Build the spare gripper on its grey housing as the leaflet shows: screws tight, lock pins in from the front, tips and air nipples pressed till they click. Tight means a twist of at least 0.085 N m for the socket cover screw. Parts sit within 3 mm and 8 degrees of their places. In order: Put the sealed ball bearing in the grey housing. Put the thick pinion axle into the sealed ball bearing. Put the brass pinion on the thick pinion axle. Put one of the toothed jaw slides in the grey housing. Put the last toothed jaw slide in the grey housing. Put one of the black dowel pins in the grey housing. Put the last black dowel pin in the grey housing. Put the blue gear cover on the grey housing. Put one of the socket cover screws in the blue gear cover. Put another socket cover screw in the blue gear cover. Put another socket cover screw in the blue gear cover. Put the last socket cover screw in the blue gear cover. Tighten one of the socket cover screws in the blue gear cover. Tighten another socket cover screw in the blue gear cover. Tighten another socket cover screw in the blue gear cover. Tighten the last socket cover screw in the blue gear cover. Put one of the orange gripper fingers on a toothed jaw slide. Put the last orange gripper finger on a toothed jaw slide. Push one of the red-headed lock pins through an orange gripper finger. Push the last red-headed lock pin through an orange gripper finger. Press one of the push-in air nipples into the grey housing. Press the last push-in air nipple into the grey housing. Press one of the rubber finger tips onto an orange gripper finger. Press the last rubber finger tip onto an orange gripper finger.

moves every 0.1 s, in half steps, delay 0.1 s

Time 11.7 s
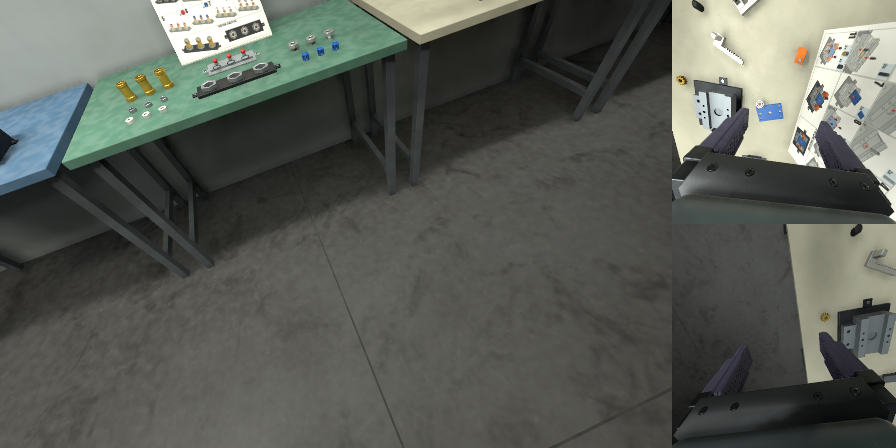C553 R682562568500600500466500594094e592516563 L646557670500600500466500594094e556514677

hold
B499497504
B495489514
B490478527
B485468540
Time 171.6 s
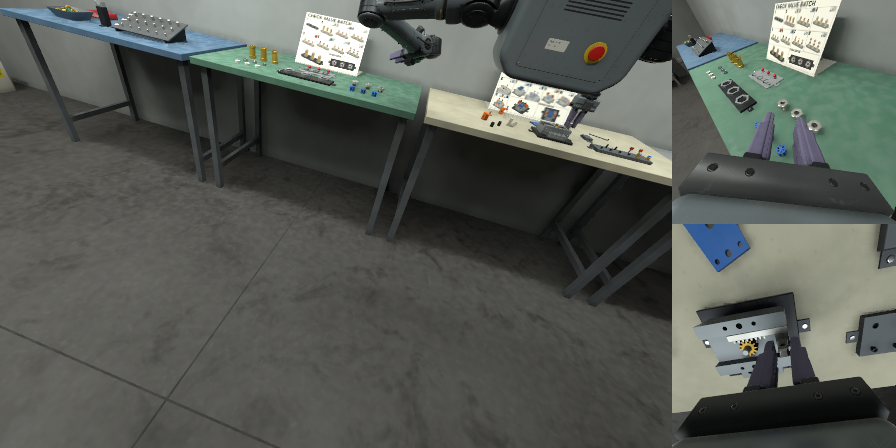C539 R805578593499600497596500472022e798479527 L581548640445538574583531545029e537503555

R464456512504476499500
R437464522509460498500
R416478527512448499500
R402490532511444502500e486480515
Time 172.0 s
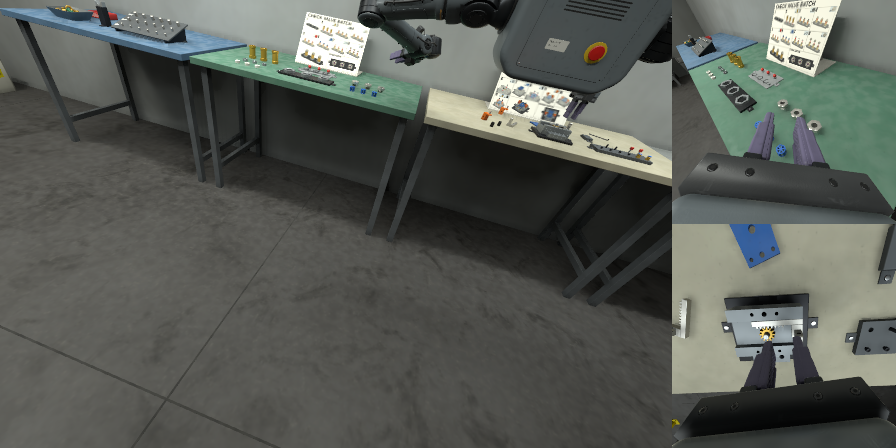C539 R797569596500600501599500489027e798474526 L581548641445538574583531545029e537503555

R400494533511444502500
R399502532511446502500
R398508530511448505500
R401514531509448506500
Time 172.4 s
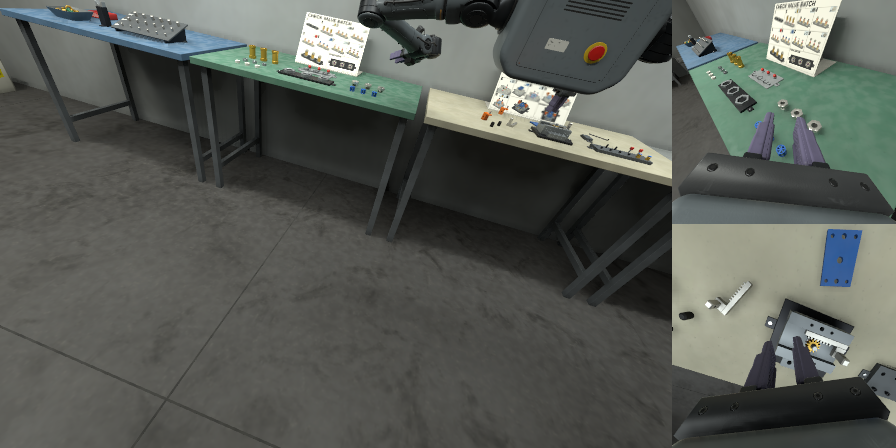C539 R775568603498600510595499531027e795471530 L581548641445538574583531545029e537503555

R405520530509450506500
R413524527508456507500
R425530520508464507500
R442534515506474505500
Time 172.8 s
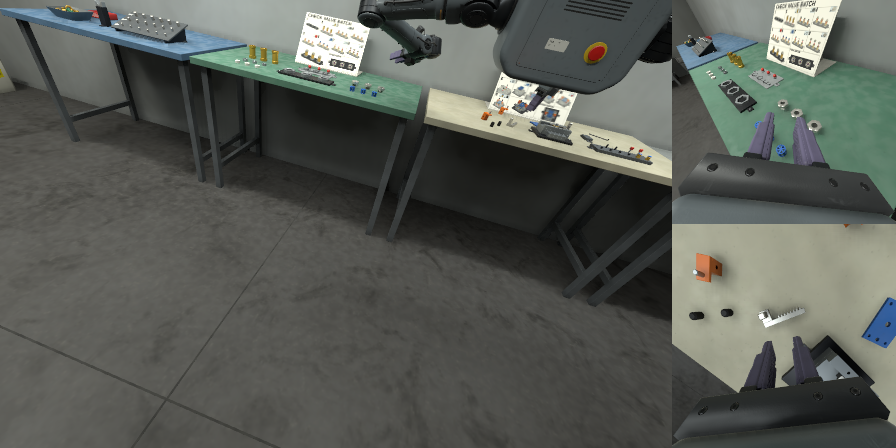C539 R754572609489599513577500563027e789473537 L581548641445538574583531545029e537503555

R458534511502482503500
R474526509
R488520504
R497512502
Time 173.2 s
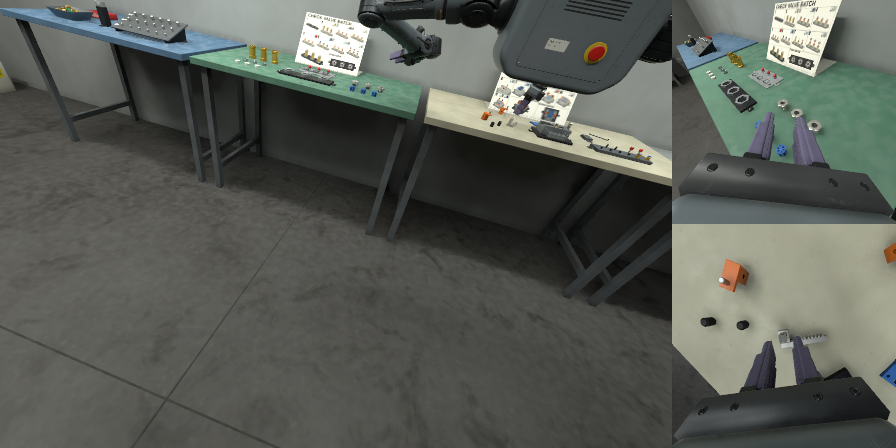C539 R745579612485598514567500574027e785478542 L581548641445538574583531545029e537503555

R500506500
hold
hold
R500510500500498500500
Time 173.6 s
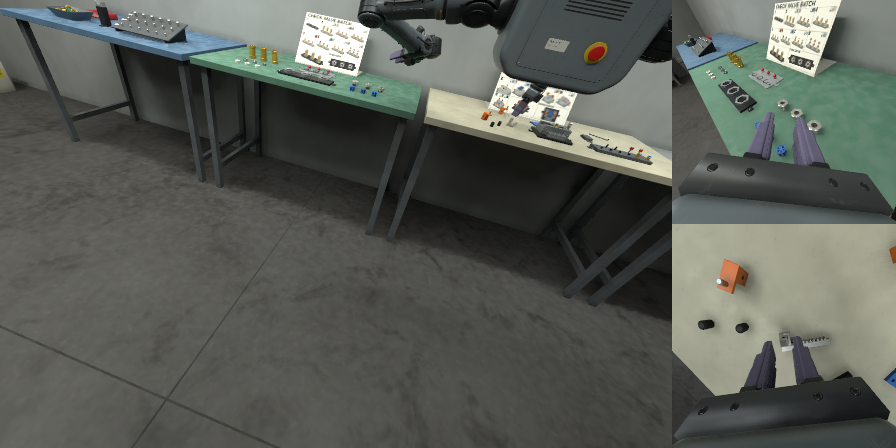C539 R744580612485598514568500574027e784479543 L581548641445538574583531545029e537503555

R500522500
R502530499e496510505
R502532499
R500526500
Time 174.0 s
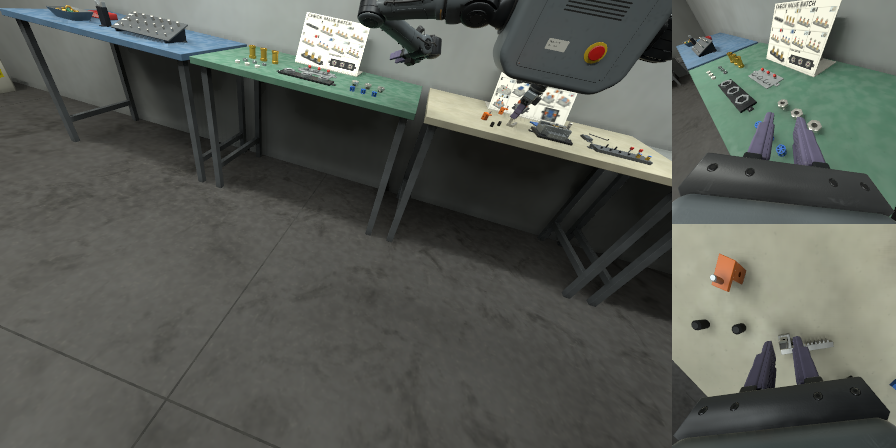C539 R744584612485598513567500574027e784480544 L581548640445538574583531545029e537503555

R500518500
R500510500
hold
hold
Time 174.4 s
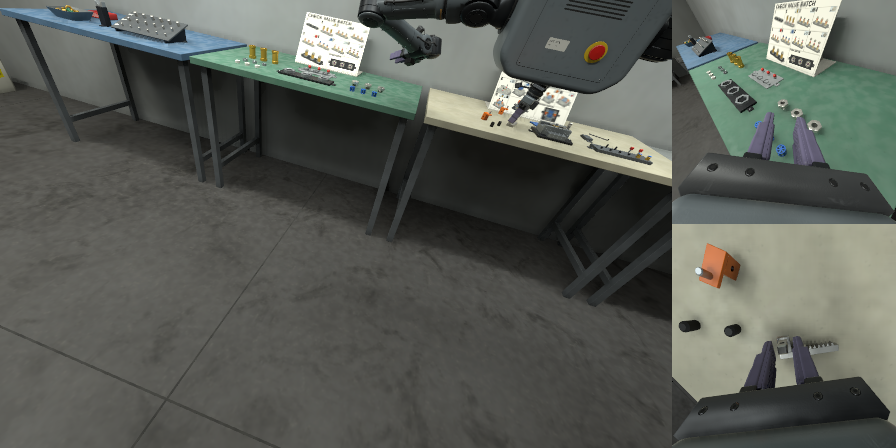C539 R744589612485598514567500574027e783483544 L581548641445538574583531545029e537503555

hold
R500500500500500500473
hold
hold
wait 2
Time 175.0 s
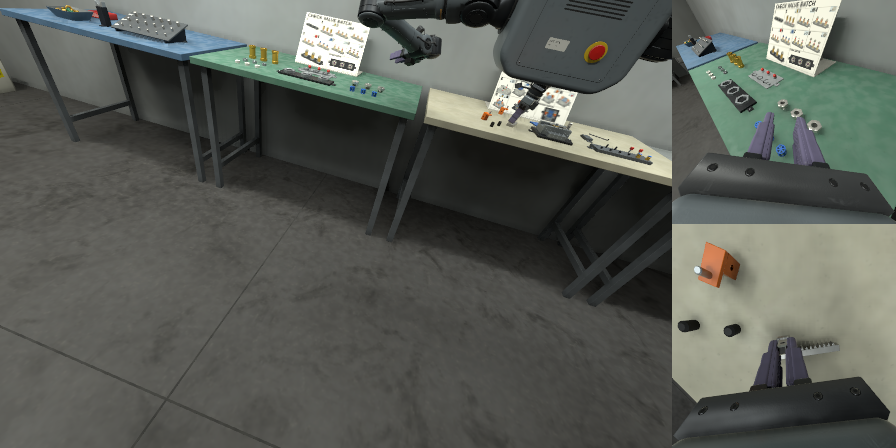C539 R744589612485598514567500574012e783483544 L581548641445538574583531545029e537503555

hold
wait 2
R500486500
R503472500500502500500
R512454499499512498500
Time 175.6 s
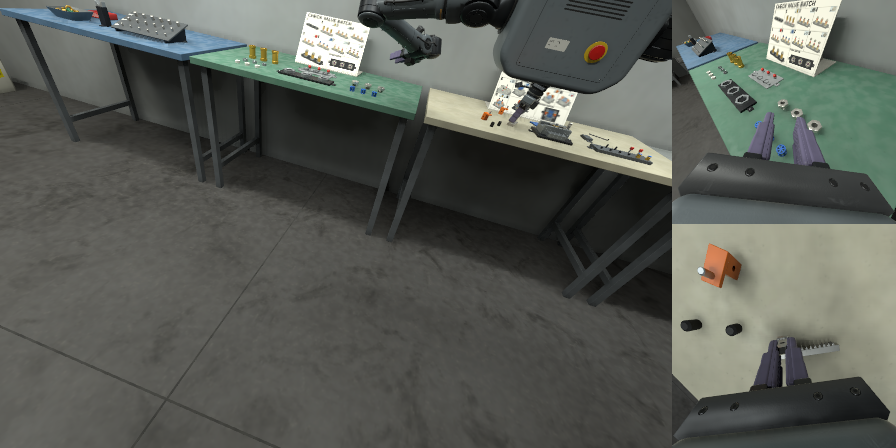C539 R744587612484598514567500574012e783482544 L581548640445538574583531545029e537503555

R524444495496524495500
R540440490492540493500
R555444484490554493500
R565456480488562494500
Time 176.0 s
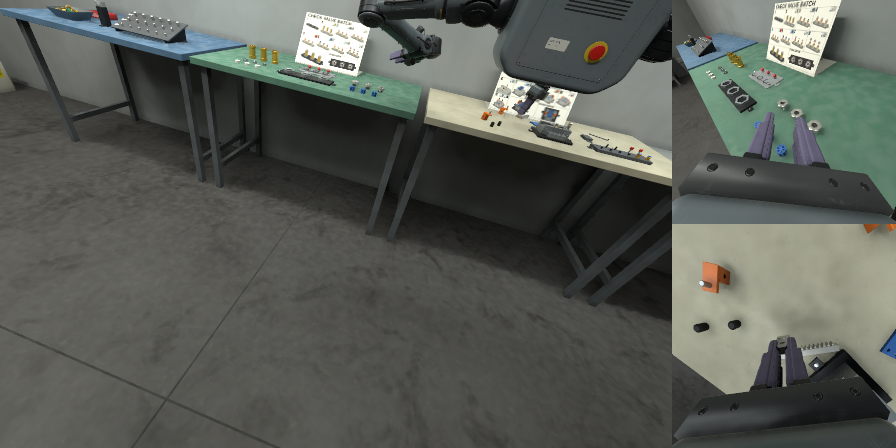C539 R751575610491599513583500556012e786476541 L581548641445538574583531545029e537503555

R569470476485564493500
R571482478484566495500
R568492478483564497500e504498495
R563502478486558501500e505502494
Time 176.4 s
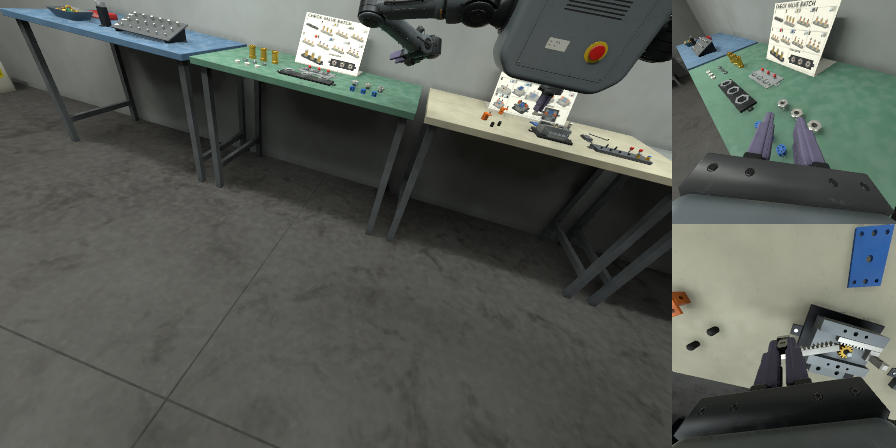C539 R766570605499600504599501510012e789474538 L581548640445538574583531545029e537503555

R556508481488550501500
R543516484490540500500
R532520489493530500500
R522518493497516500500
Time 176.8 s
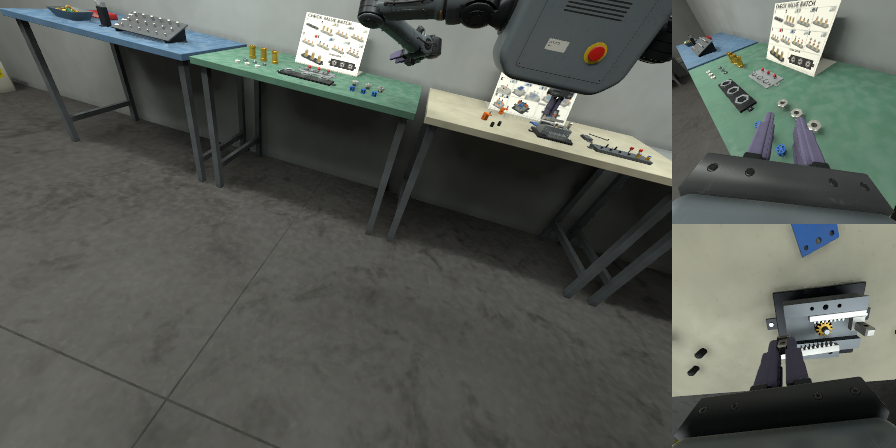C539 R777572601498600495597501475012e790476537 L581548640445538574583531545029e537504555

R512514496
R506508498
hold
R501500502
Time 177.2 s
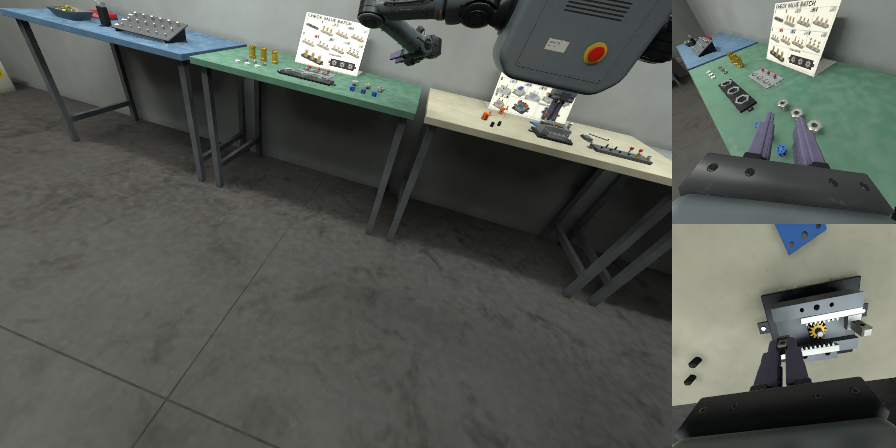C539 R779575600498600495596500471012e791478536 L581548640445538574583531545029e537503555

hold
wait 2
R500506500498500501500
R501512502
R501510504
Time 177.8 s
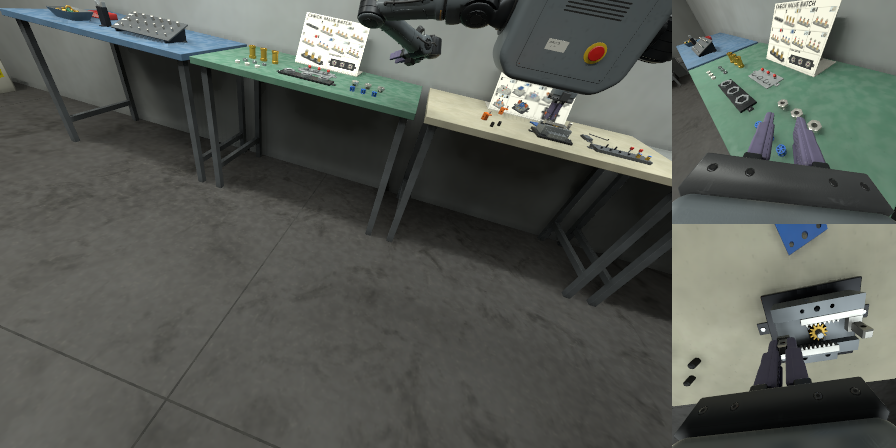C539 R780576601498600494596501471012e790478537 L581548640445538574583531545029e537503555

R499504506
R502500506
R504500505502500499500
R501500502510500497500
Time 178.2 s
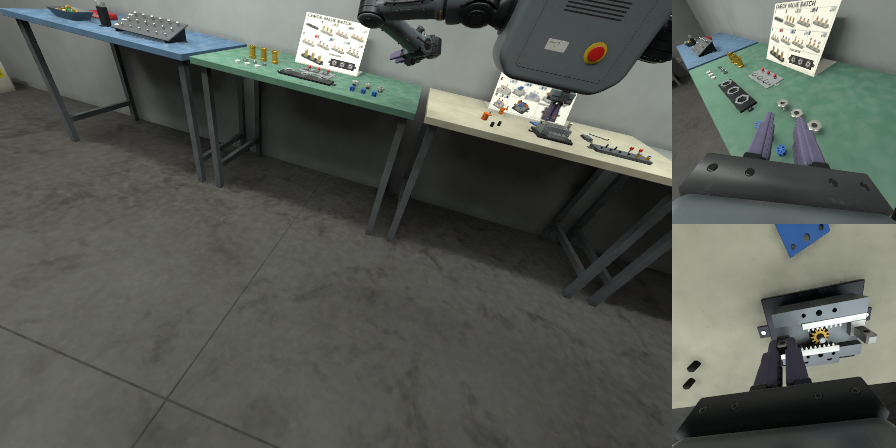C539 R780577602498600495596501471012e789479538 L581548641445538574583531545029e537504555

R499498498518500494500
R499496496521500495500
R499498496521500495500
R499500496522500493500
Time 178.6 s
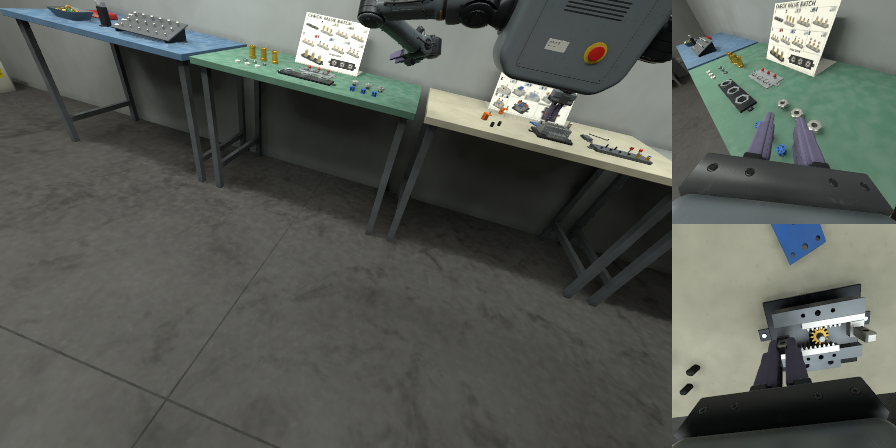C539 R780577601501600508596501471012e795479531 L581548640445538574583531545029e537504555

R498502497521500495500
R499504498512500496500
R500506500
R500506500
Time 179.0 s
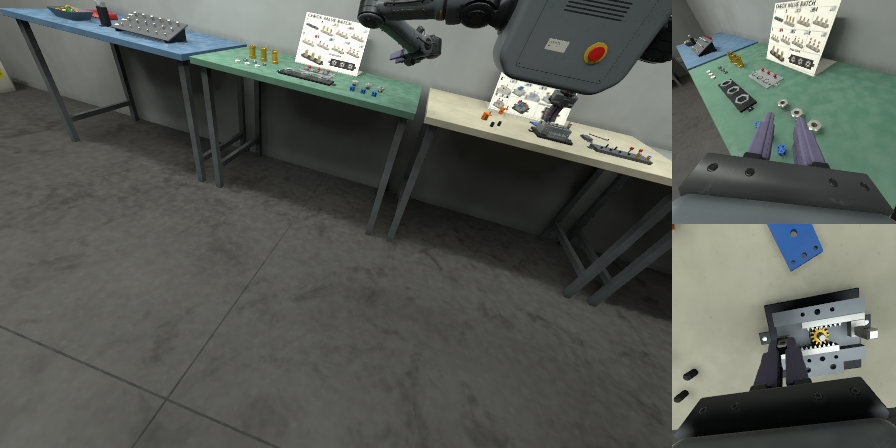C539 R779578601505598519596501471012e800480524 L581548640445538574583531545029e537504555

R500506500
hold
hold
hold
R500500500500500500510
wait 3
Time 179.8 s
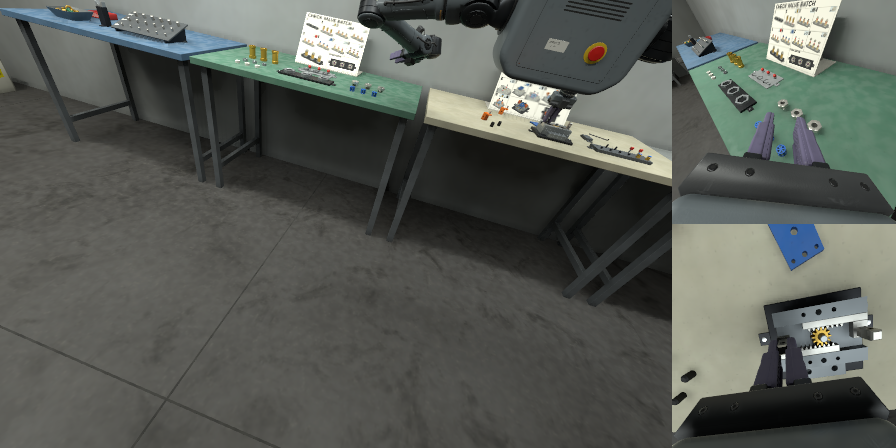C539 R779579601505598519596501471012e800481524 L581548641445538574583531545029e537503555

hold
hold
hold
hold
R500490500
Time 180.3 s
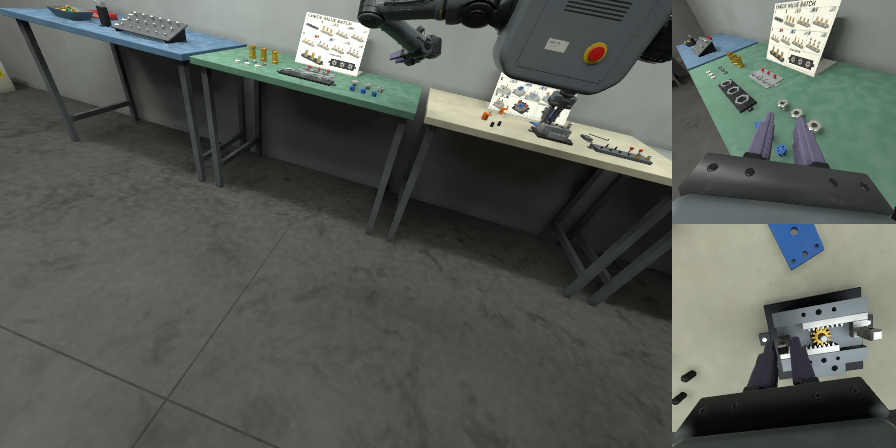C539 R779579601505598519596501471022e800481524 L581548641445538574583531545029e537503555

R500480500
R500472500
R500470500
R500474500
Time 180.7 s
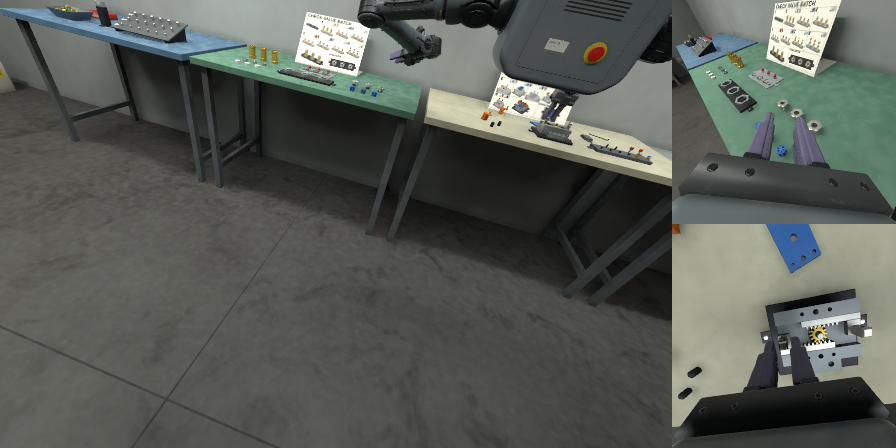C539 R779574601505598519596501471022e800479524 L581548641445538574583531545029e537504555

R500482500
hold
hold
hold
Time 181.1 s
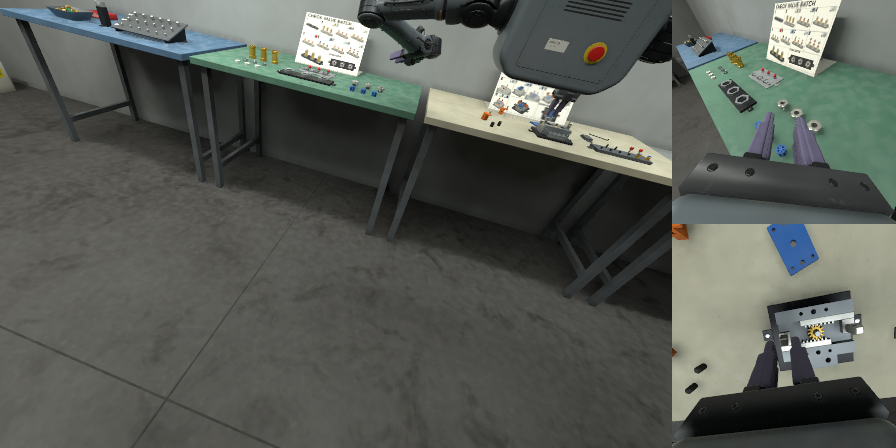C539 R779571601505598519596501471022e800477523 L581548641445538574583531545029e537503555

R500500500 B501497498
B506488493
B510479488
L508502501500500500500 B510479488
B505488494
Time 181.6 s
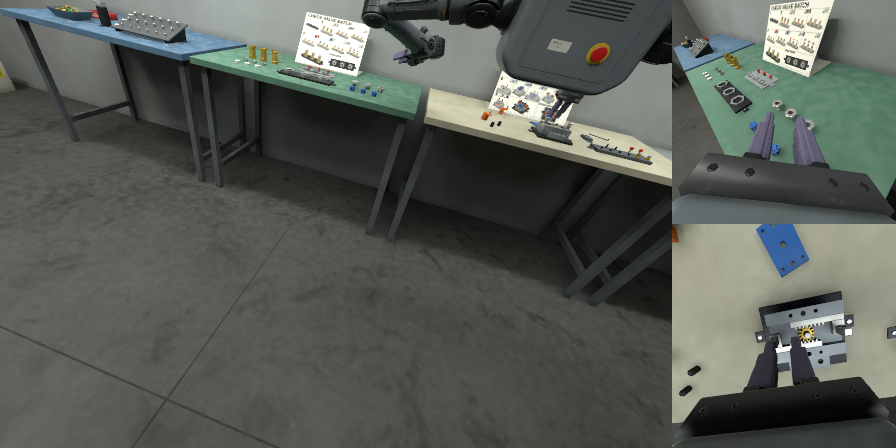C539 R786571599505598519595501469022e806477521 L588548643447538575584531544029e543503559

hold
hold
hold
hold
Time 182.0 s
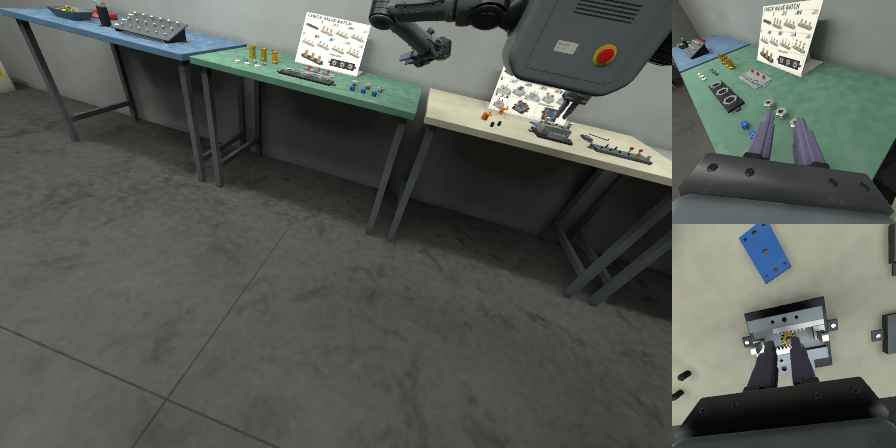C539 R790571598505598519595501469022e810477520 L593548644447538576584532543029e547503560

L504500499
hold
hold
hold
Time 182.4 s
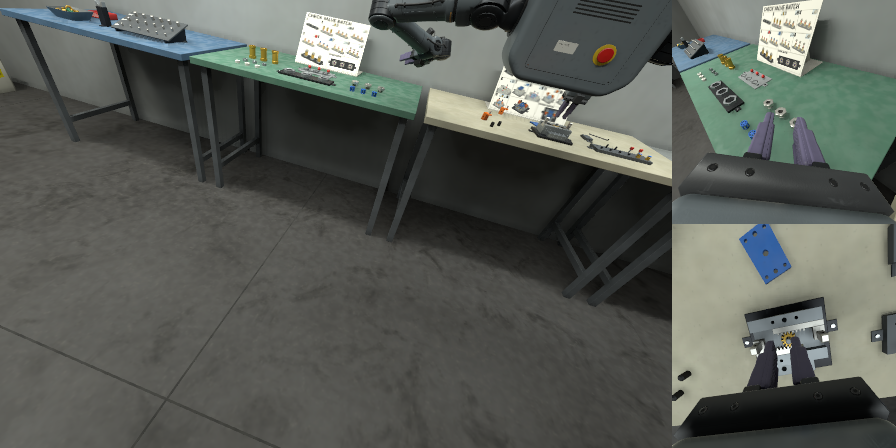C539 R791571598506598519595501468022e809477520 L594548644447538576585532543029e547503560

hold
R514496495498506501500
R529490489497512502500
R552490479496522501500
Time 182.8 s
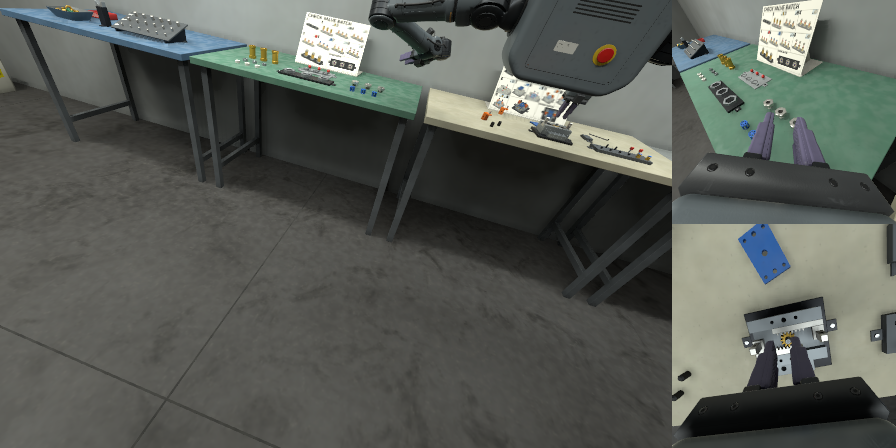C539 R792571598506598518594501467022e810477520 L594548644447538576585532543029e547503560

R570494471494530502500
R586498465491534504500
R595500460491536504500
R599506459492538506500
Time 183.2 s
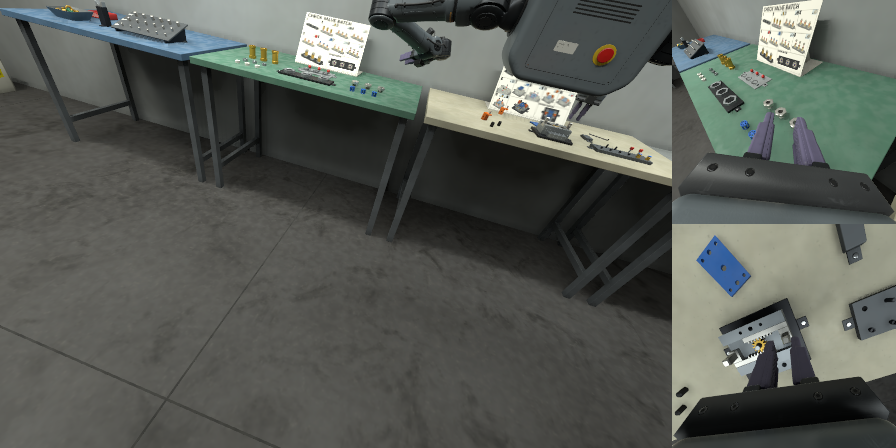C539 R807569592507599512585501448022e812478515 L594548644447538576585532543029e547503560

R601512458492538506500e507504485
R599516459492536506500
R597520463492536506500
R590528464495532506500
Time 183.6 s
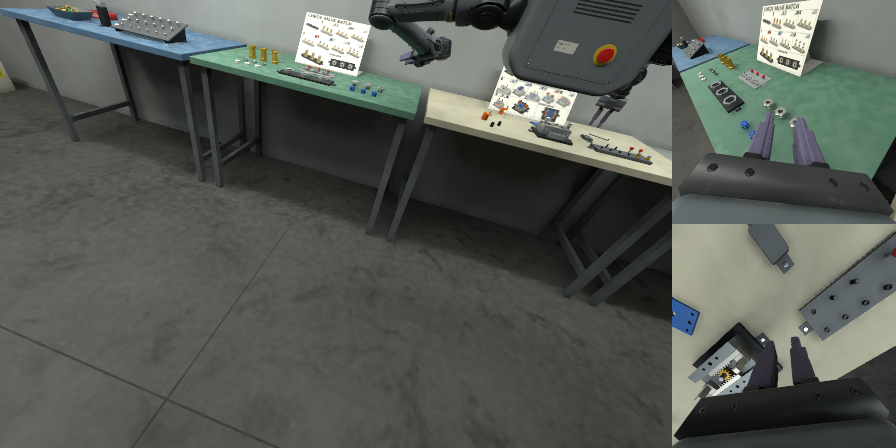C539 R829571583504600505567501426022e814479511 L594548644447538576585532543029e547503560

R578532468496528505500
R563536474497522502500
R545536484497514502500
R526530491498506501500
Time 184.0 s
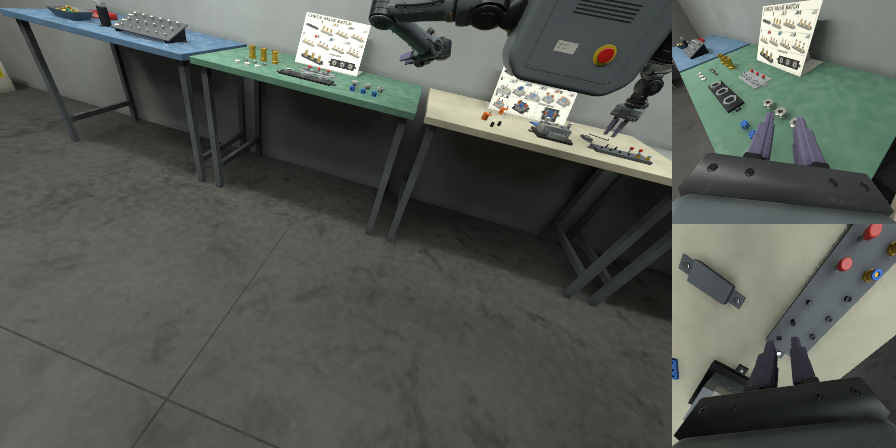C539 R846578576501600500550500413022e813485514 L594548644447538576585532543029e547503560

R514522495
R508514497
hold
hold
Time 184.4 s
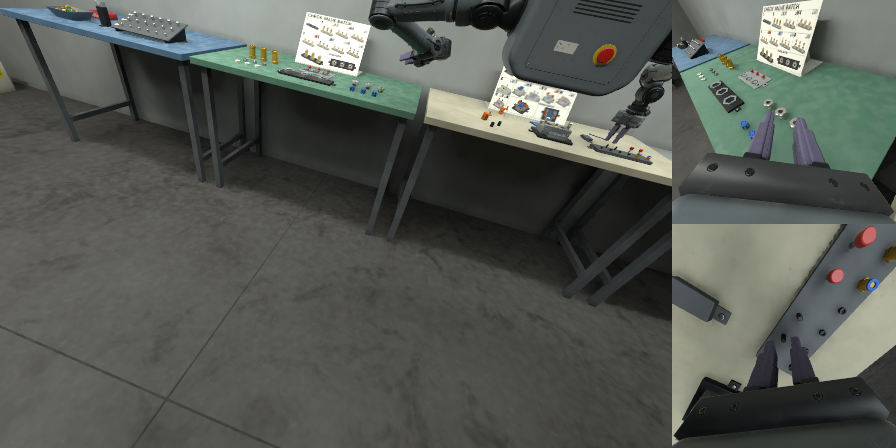C539 R850583575500600500547500412022e812488517 L594548644447538576585532543029e547503560

hold
hold
R500514500
R499526498
R499526498
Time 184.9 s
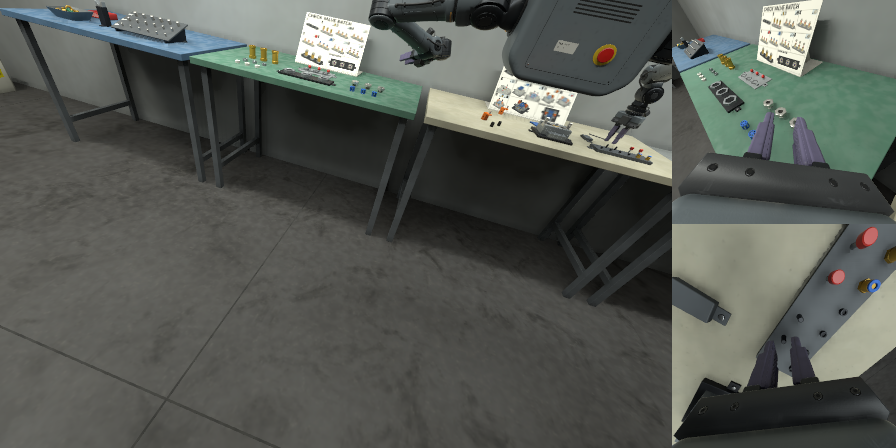C539 R850585575500600500547500412022e811489518 L594548644447538576585532543029e547503560

R500520500
R500512500
hold
R500500500
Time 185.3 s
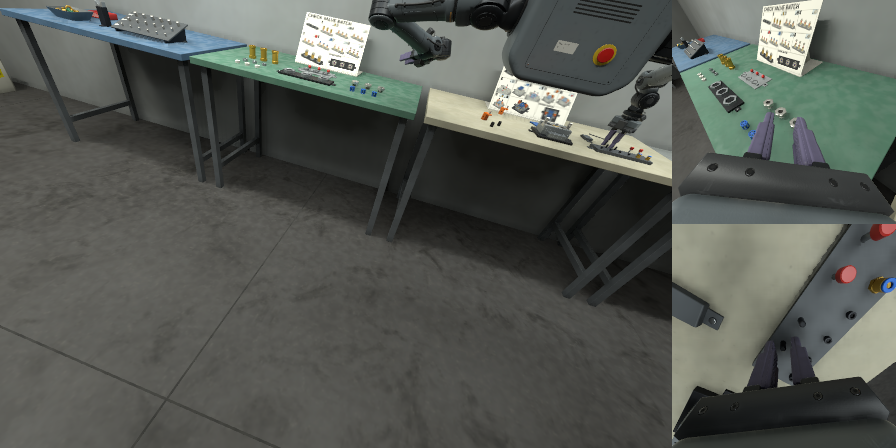C539 R850589575500600500547500412022e811491518 L594548644447538576585532543029e547503560

hold
hold
R500500500500500500478
hold
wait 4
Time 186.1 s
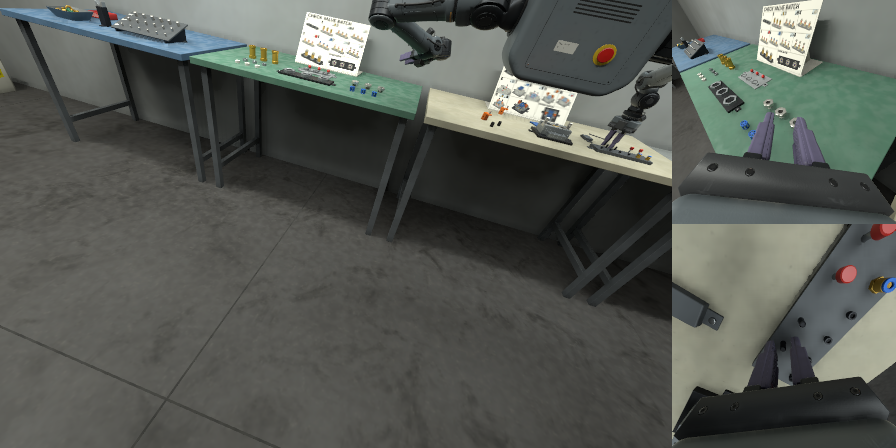C539 R850589575500600500547500412015e811491518 L594548644447538576585532543029e547503560

hold
hold
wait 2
R500486500
R496468501
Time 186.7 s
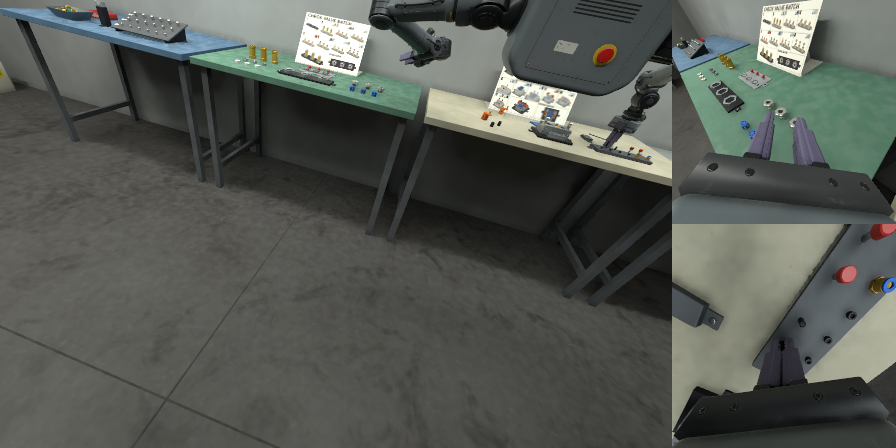C539 R850589575500600500547500412007e811491518 L594548644447538576585532543029e547503560

R485450503500492500500
R470438507500482500500
R445438513500468500500
R426444517498458501500e506456481
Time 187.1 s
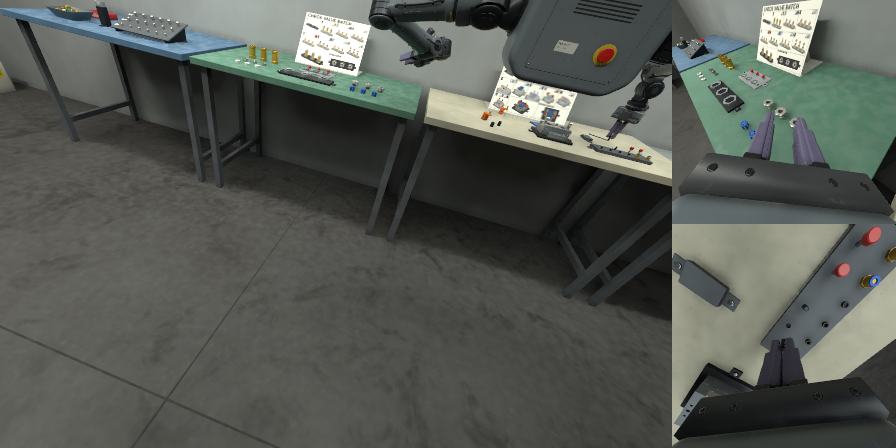C539 R845577576500600500556500417007e813485514 L594548644447538576585532543029e547503560

R413456519498452501500
R405468523498450501500
R401480523498450501500
R399488525500450503500
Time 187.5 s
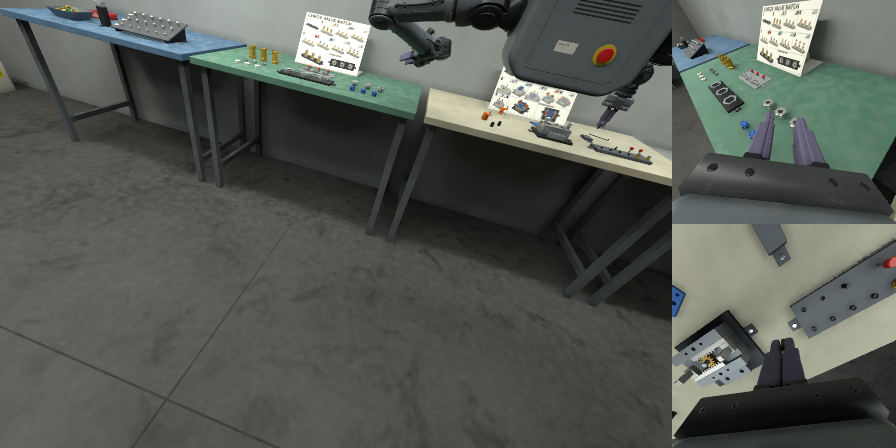C539 R826569580501600500582499443007e814478512 L594548644447538576585532543029e547503560

R399498522501452502500
R402506522500454500500e486488528
R411514521498458501500
R423518520500462503500
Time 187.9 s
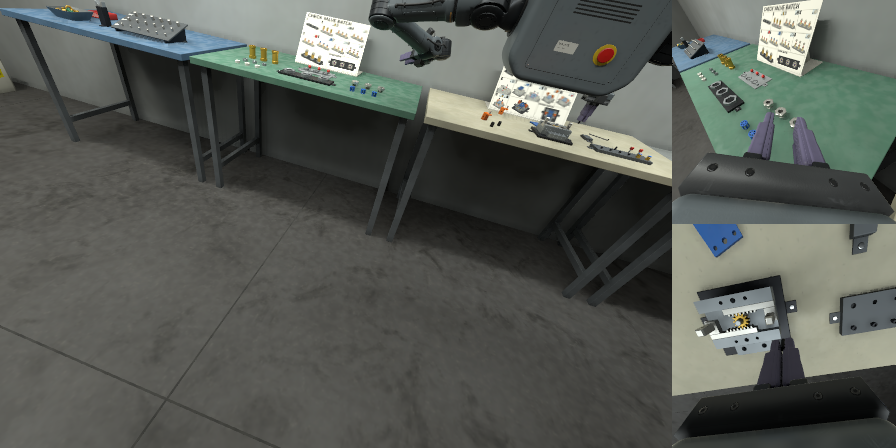C539 R804569585501600499597499476007e811475516 L594548644447538576585532543029e547503560

R438524513501472502500
R453526510500480500500
R470524507
R484518505
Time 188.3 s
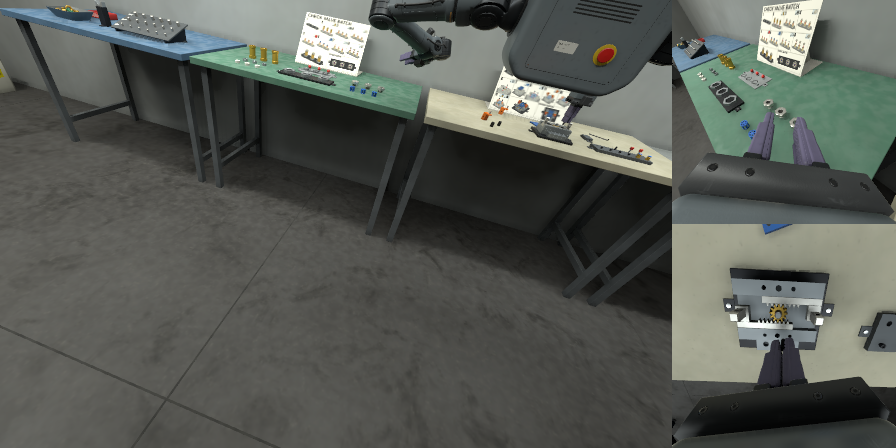C539 R791574588500600499600500495007e808476522 L594548644447538576585532543029e547503560

R494512502
hold
hold
hold
R499504498
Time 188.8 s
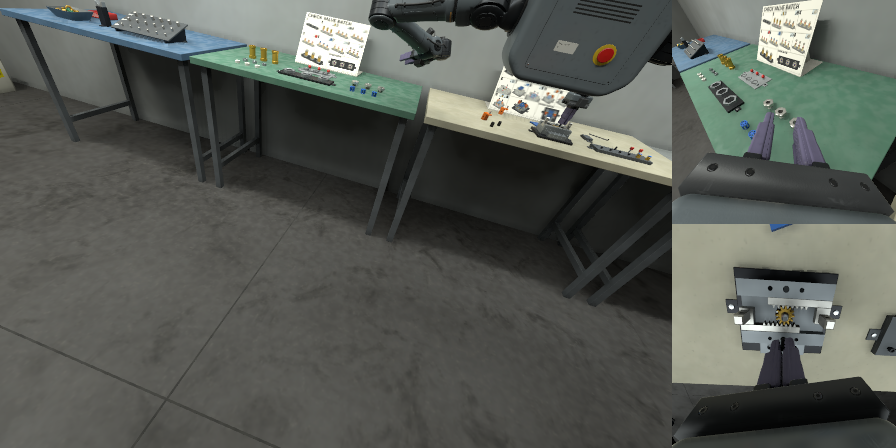C539 R790576589500600499600500495007e807478524 L594548644447538576585532543029e547503560

R499508498502500499500
R499508498503506500500
R500508500501516502500
R500506500500522500500
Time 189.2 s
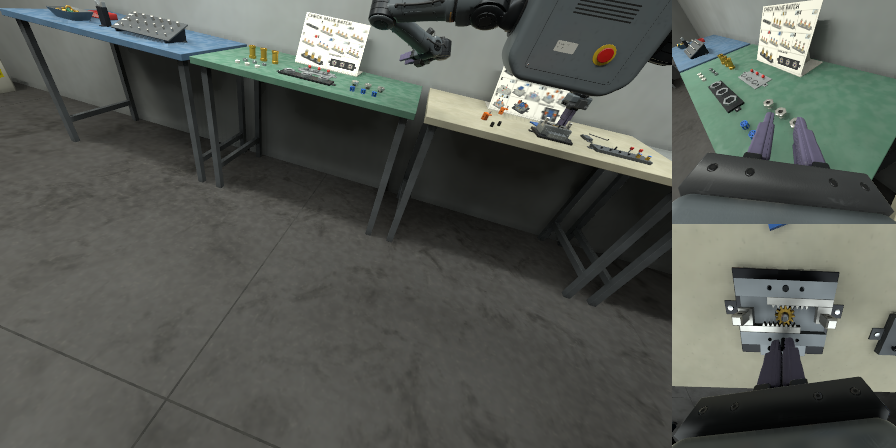C539 R790577588500600500600500491007e808478523 L594548644447538576585532543029e547503560

R498506501500524500500
R498510501500520500500
R500510500500516500500
R500510500500510500500
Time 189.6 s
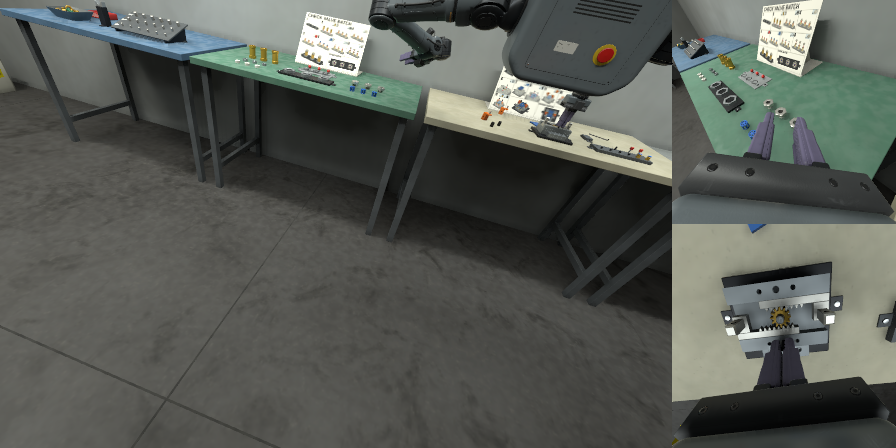C539 R790579588500600500597500475007e808480523 L594548644447538576585532543029e547503560

R500508500500506500500
R500504500
hold
R500500500
hold
R500500500500500500510
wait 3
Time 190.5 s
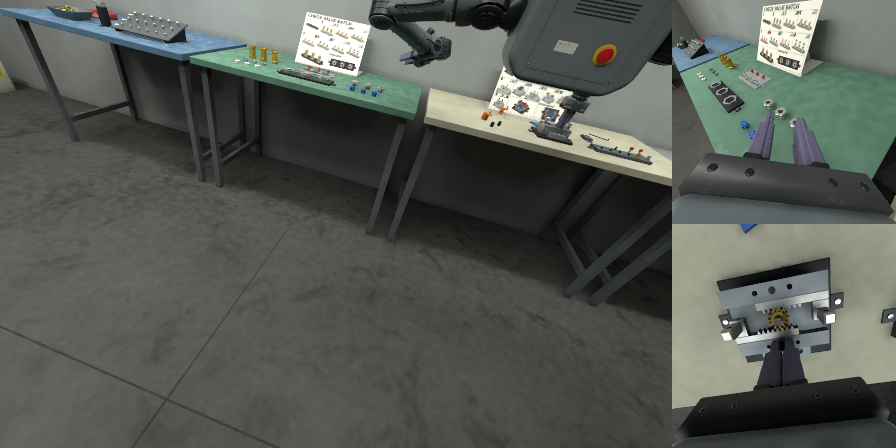C539 R790581588500600500596500471007e808481524 L594548644447538576585532543029e547503560

hold
hold
hold
hold
R500486500500500500504
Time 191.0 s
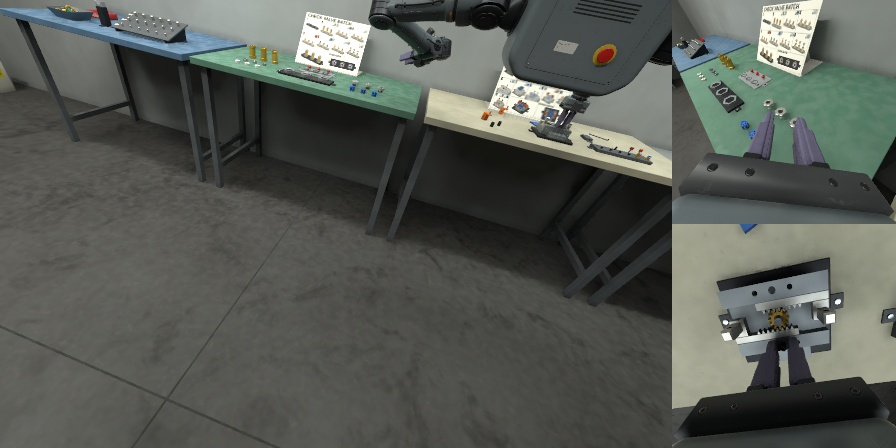C539 R790581588500600500596500471017e808481524 L594548644447538576585532543029e547503560

R504472499500502500500
R524462495500508500500
R546460488500518500500
R570464484500526500500e515480467
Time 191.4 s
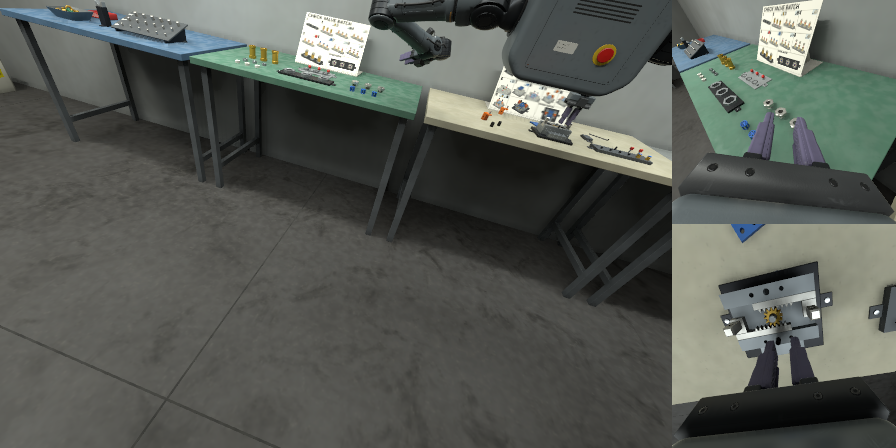C539 R793574588500600500594500467021e809479522 L594548644447538576585532543029e547503560

R585474480500530500500
R593482479500532500500
R597490476500534500500
R597498476500532500500
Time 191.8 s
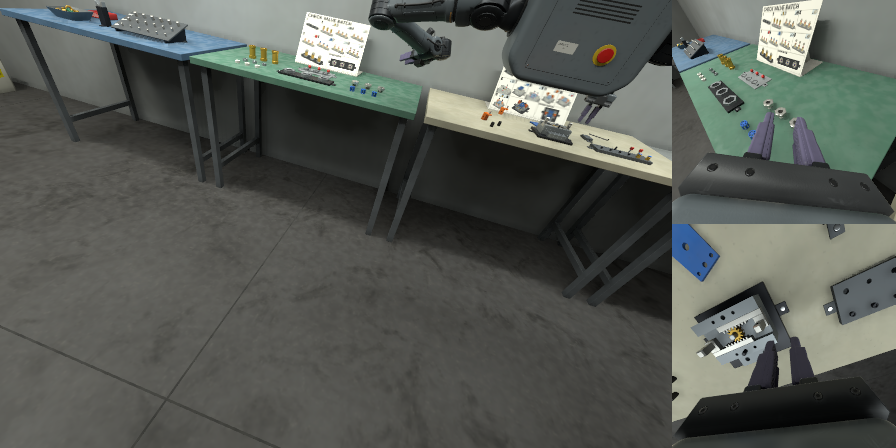C539 R812569583500600501584501446021e812477514 L594548644447538576585532543029e547504560

R595502477499532498500
R597508476499532498500
R595512477500530500500
R594520476500530500500
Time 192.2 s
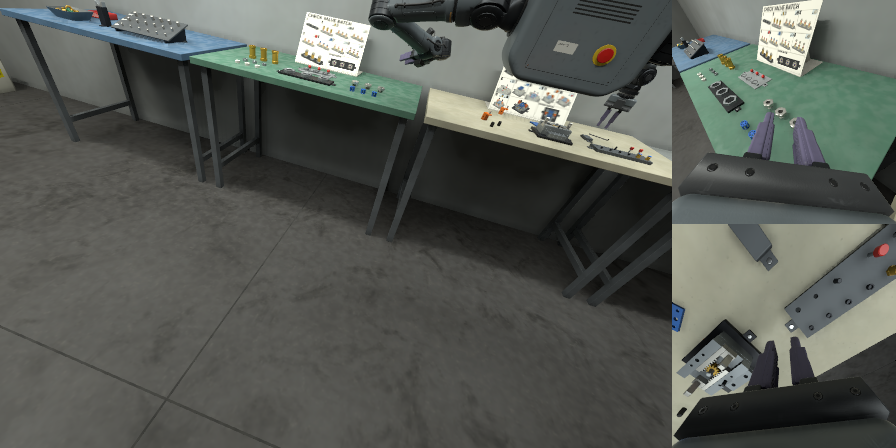C539 R833570578500600500569500427021e814479511 L594548644447538576585532543029e547503560

R591524478499528498500
R581530482499524498500
R569534486502522499500
R552538489502516499500
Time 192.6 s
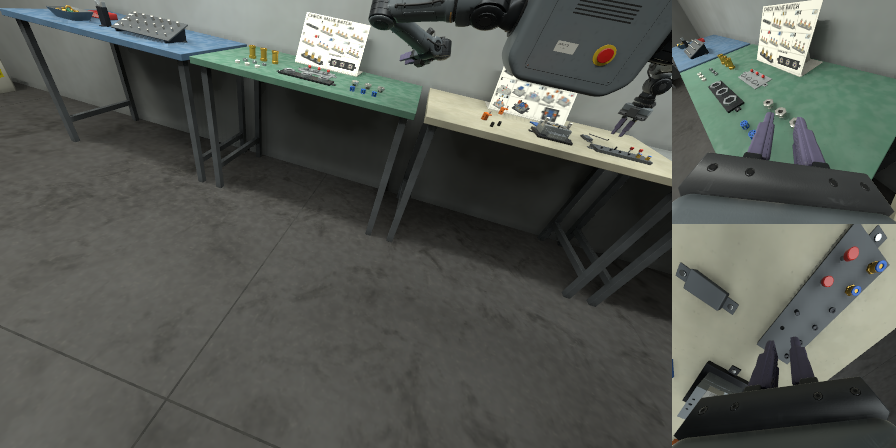C539 R852576574500600500553500415021e813484515 L594548644447538576585532543029e547504560

R537536490500508500500
R522530496
R512520499
R504510499
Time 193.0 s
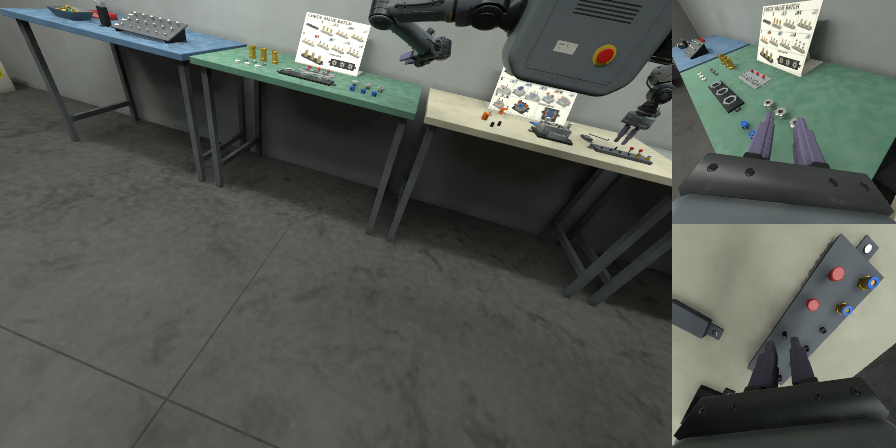C539 R859583572499600500548501412021e809490521 L594548644447538576585532543029e547504560

R503504498
R503502500
hold
hold
